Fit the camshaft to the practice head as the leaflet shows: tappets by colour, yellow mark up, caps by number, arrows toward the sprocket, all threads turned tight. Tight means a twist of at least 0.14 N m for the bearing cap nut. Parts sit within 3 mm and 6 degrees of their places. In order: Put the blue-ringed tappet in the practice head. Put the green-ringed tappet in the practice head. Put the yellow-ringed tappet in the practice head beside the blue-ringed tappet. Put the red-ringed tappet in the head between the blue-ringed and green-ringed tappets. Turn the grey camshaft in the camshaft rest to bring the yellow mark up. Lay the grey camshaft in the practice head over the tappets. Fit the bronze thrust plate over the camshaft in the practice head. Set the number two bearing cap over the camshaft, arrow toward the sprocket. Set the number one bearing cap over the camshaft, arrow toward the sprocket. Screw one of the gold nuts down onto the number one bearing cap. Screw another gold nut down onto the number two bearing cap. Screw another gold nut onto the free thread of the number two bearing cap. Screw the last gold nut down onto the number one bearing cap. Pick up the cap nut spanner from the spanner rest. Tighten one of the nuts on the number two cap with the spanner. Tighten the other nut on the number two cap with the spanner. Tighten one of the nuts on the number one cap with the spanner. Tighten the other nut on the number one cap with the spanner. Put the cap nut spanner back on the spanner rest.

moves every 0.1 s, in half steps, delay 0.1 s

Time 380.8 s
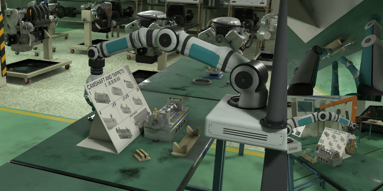C517 R446651706500600500405500531029t500477647i609465633m513518647r487518647l391465633e530562654

Rl498499498
hold
R501474498500502500500i501500499
R498442495499504502500
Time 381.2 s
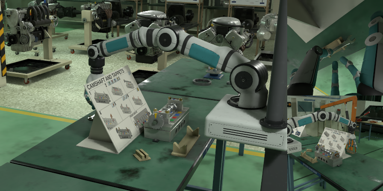C517 R446650706500600500405500531029t500478646i612464630m513518647r487518647l388463630e530562654

R498406493501506503500
R500384494503508503500
R510372497504512506500
R526370503504514506500
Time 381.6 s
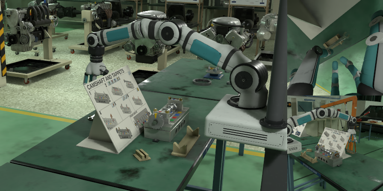C517 R445633705498600501406498535029t500478646i612464629m513518647r487518647l388463629e532554651

R544382508505514508500
R557402508508512514500
R564416507511510517500
R568424502514508520500
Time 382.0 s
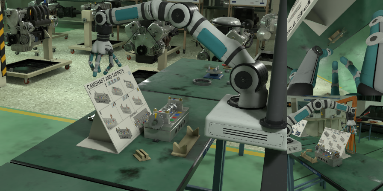C517 R453609706491599506411490543029t500478646i612464629m513518647r487518647l388463629e543534647

R572432497515506523500
R580442487516504521500
R591456472515500516500
R601472458515494510500
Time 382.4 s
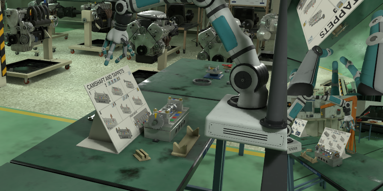C517 R467594706476596518416471545029t500478646i612464629m513518647r487518647l388463629e564514636

R612492452511490500500
R620512453503486491500
R621524455500480483500
R623528456498474478500
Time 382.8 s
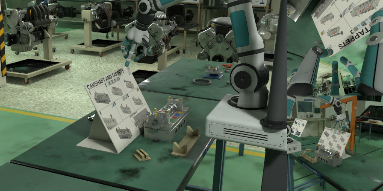C517 R490592696472593524414465537029t500478646i613464629m513518647r487518647l388463629e585503622

R624530459498466476500
R622532458501458479500
R620534459503450482500
R610536462504450482500
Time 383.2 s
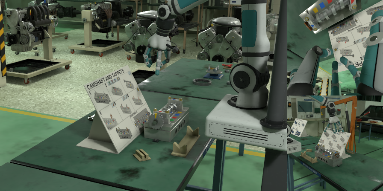C517 R516598687481596519403478514029t500478646i613464629m513518647r487518647l388463629e599501612

R577542475503464486500
R543544486501478492500
R517530495
hold
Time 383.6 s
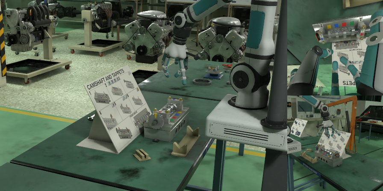C517 R534607681484597517402486486029t500478646i613464629m513518647r487518647l388463629e606501604

hold
hold
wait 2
R499500502
hold
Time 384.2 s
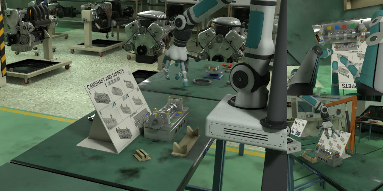C517 R534608681485597516402487486029t500478646i613464629m513518647r487518647l388463629e606501605

hold
hold
hold
hold
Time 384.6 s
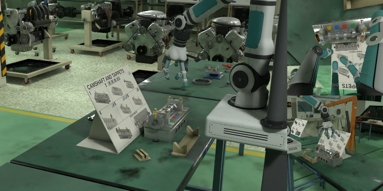C517 R534608681485597516402487486029t500478646i613464629m513518647r487518647l388463629e605501605

hold
hold
hold
hold
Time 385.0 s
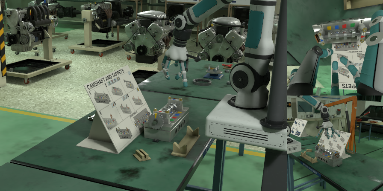C517 R534608681485597516402487486029t500478646i613464629m513518647r487518647l388463629e605501605

done
